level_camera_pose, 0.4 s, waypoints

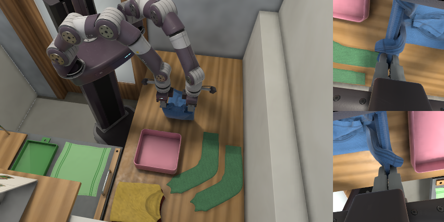R -22 961 691, 1 100 -1, -16 -1 -99, 7. L 110 962 667, 0 100 -1, 17 1 99, 8. Base. Camera 1957, -1 83 56, 100 1 0
R495740423501600499484499401007 L527740417500600499517501599008 B500500500

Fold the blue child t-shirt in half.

R496743433501600499484500401004 L529743427500600500517500599008
